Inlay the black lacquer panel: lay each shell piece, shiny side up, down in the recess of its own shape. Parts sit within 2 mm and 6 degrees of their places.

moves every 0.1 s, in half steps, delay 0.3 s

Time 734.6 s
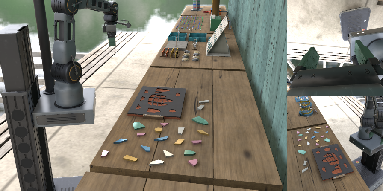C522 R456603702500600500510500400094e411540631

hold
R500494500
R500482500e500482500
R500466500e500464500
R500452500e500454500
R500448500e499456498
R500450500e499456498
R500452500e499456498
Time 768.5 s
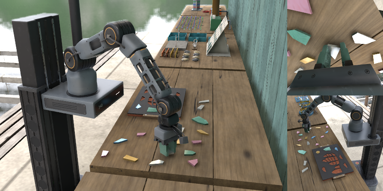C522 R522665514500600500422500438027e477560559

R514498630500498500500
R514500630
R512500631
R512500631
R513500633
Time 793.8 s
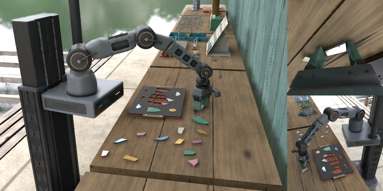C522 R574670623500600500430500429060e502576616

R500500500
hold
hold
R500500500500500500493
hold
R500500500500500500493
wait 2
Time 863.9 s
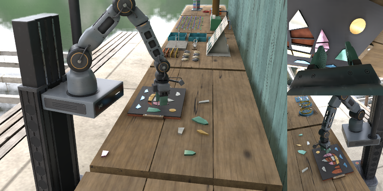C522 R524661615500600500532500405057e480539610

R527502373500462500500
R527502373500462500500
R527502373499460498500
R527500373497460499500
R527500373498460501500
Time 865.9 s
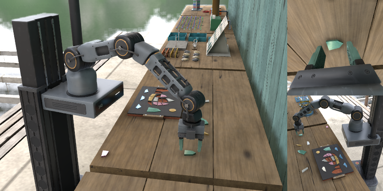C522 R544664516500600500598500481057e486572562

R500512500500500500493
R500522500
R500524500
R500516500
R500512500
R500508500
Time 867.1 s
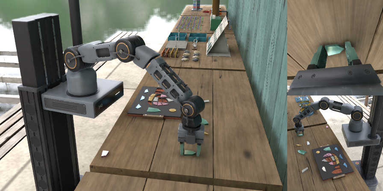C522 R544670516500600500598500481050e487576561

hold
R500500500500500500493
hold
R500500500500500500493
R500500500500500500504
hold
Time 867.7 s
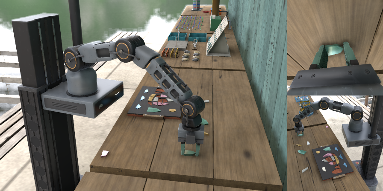C522 R544670516500600500598500481043e487576561

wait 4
R499478503
R498456513
R495448545
R488458580
R483474609
R480488625
R480498632
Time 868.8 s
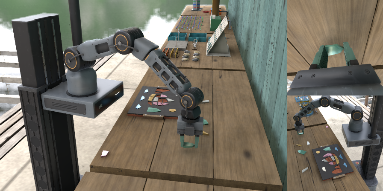C522 R543661525500600500598500481043e486564566

R482500631
R479500630
R480500632
R482500631
R482500631
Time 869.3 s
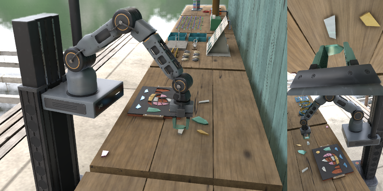C522 R539660555500600500598500481043e485551579

R481500629
R481500629500502500500
R482500631
R482500631
R482500631
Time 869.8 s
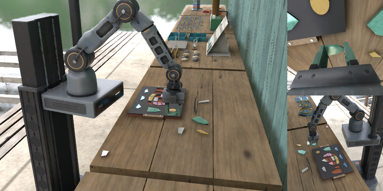C522 R534660589500600500598500480043e483543596

R483500633
R483500633
R484500630
R484500630
R484500630
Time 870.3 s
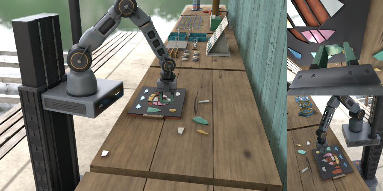C522 R528660627500600499598500480043e481540618

R485500624
R485502613
R489506596
R491512576
R494520548
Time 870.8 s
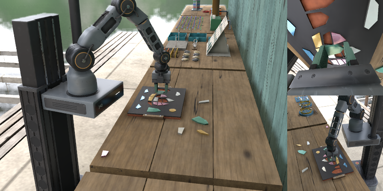C522 R524660659500600500598500480043e478543635

R499524524
R501516509
hold
hold
hold
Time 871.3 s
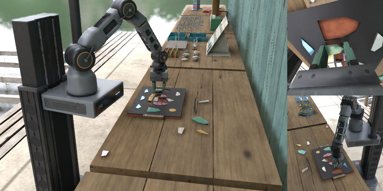C522 R523664671500600500598500480043e478548641

R500504500500502500500
R500510500
R500512500
R500510500
R500506500
R500504500
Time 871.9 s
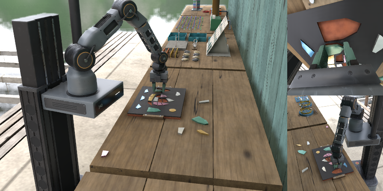C522 R522665671500600500598500479043e479549642

hold
hold
hold
R500500500500500500510
R500500500500500500507
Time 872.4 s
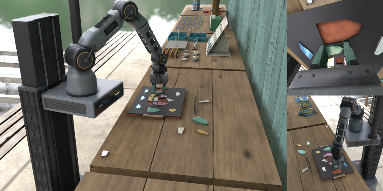C522 R522667671500600500598500479043e479550643

hold
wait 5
R500492500
R503484498
R514476492
R530474484500498500517
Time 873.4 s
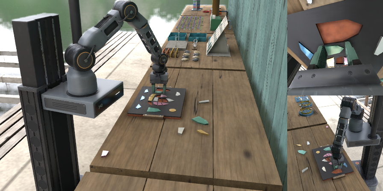C522 R522666671500600500598500479050e479550642

R562480471
R590490456500496500500
R610498446500494500500
R617500442500494500500
R620500443500494500500
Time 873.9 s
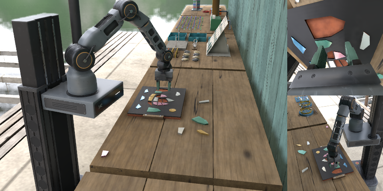C522 R534661665500600500598500480050e483550638

R622502442
R615502443499496498500
R604502448499494498500
R589504457
R572508468500496500500
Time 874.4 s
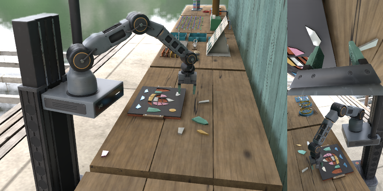C522 R565661650499600500599501485067e496567629

R547516481
R526520489
R511514495
hold
hold
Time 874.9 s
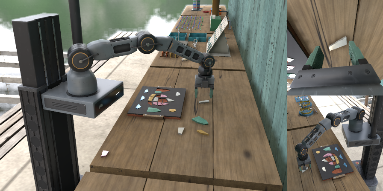C522 R581664642499600500599501488067e503587625

hold
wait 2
R497510499500500500494
R497520499
R500524500
R500518500
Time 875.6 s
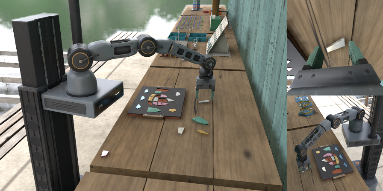C522 R581665642500600500599500488067e503588625

R500512500
R500506500
R500504500
hold
hold
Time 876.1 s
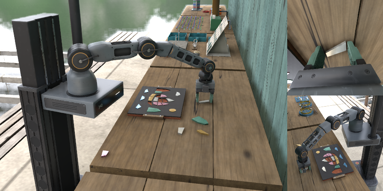C522 R581669642499600500599501488061e503591625

R500498500500500500493
hold
hold
hold
hold
R500500500500500500493
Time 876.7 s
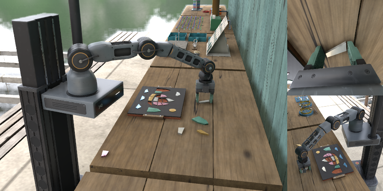C522 R581669642499600500599501488061e504591625

hold
R500500500500500500493
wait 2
R497478499500504500500
R490458499500510500500
R467448499499532498500
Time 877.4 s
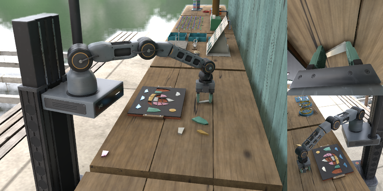C522 R581669642500600500599500488053e504591625

R439460500500554500500
R423474500500570500500
R416488500500576500500
R413498500499580503500
R413500500499580503500
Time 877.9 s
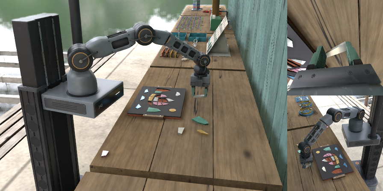C522 R571660642501600500589500455053e498569625

R413500500499580503500
R413500500500580500500
R414500501500580500500
R416500500500578500500
R422500499499574503500
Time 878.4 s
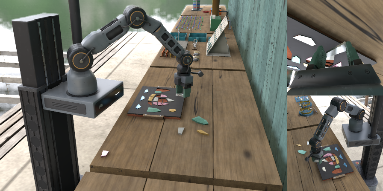C522 R548660642500600500537500407053e489552625

R426502498499568503500
R437506501500558500500
R451510500500548500500
R467516499500532500500
R481520500500518500500
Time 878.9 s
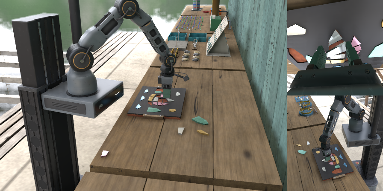C522 R528660643500600500475500403053e481542626

R493516500
hold
R500500500
hold
R500500500
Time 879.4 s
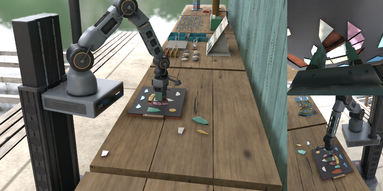C522 R524664643500600500460500408053e481543627

R502504499
R502508499500502500500
R500508500
R500506500
R500506500
R500506500
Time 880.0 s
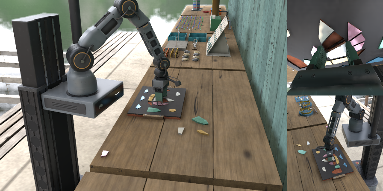C522 R524665643500600500459500409053e481544627

hold
hold
hold
R500500500500500500510
R500500500500500500507
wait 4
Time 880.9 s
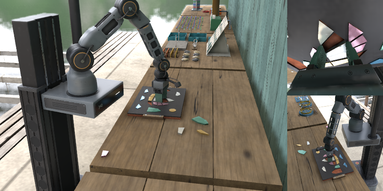C522 R524666643500600500459500409053e482544628

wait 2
R500492500
R501484497500498500500
R504476483500490500500
R507476463500478500493
R515484432501458502500
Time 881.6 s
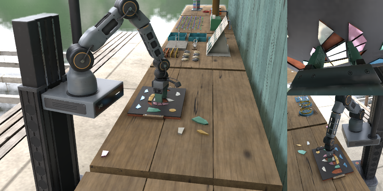C522 R524665643500600500459500409060e481543627

R522494402501440502500
R528498382500428500500
R529498372499422498493
R528500370499420498500
R530502369500420500492
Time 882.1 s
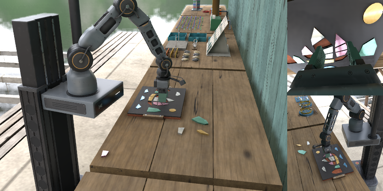C522 R527661626500600501493501400053e482541616

R530502369498420501500
R530500369499420498500
R530500376499422498500
R528500384500428500500
R523504404498440501500
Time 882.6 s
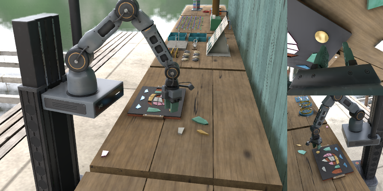C522 R534661596500600501554501416039e484543601

R518508423497452499500
R512516450499468498500
R507520472500484500500
R503516489500494500500
hold
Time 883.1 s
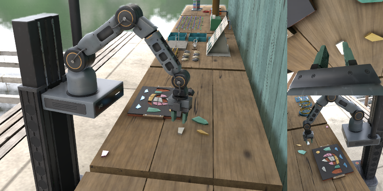C522 R540662568500600500591500460039e486549587

hold
hold
hold
R500510500500500500494
R500518500
R500522500
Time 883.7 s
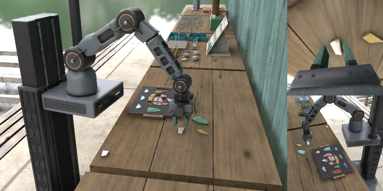C522 R541665565500600500594500467039e488552585

R500518500
R500512500
R500508500
hold
hold
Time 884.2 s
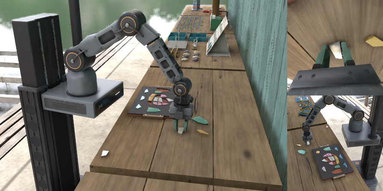C522 R541669565500600500594500467033e489555584

R500500500500500500493
hold
hold
R500500500500500500493
R500500500500500500493
hold
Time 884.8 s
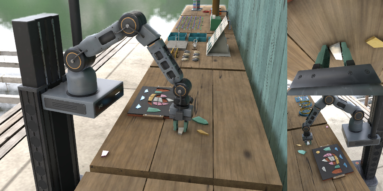C522 R541670565500600500594500467026e490555584

R500500500500500500493
R500500500500500500504
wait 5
R499476503500504500500
R499456510500512500500
R496448531500532500500
R491460555498556501500
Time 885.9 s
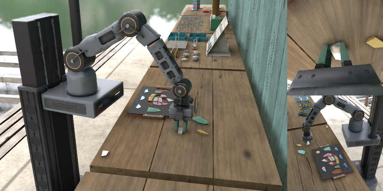C522 R541669565500600500594500467025e489554584

R490476567498572501500
R488490573500578500500
R487498574500580500500
R488500573500580500500
R487500574500580500500
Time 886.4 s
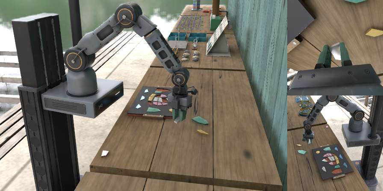C522 R539660576500600499572500430025e485546593

R489500575500580500500
R488498576500580500500
R487500574502580499500
R487500574502582499500
R488500573500582500500
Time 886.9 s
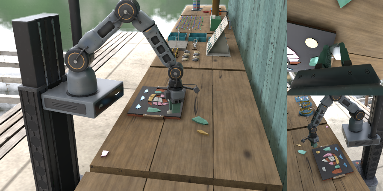C522 R536660594500600499515499401025e484543601

R488500573500582500500
R488500573500580500500
R488500573500580500500
R488500573500580500500
R489500570500576500500
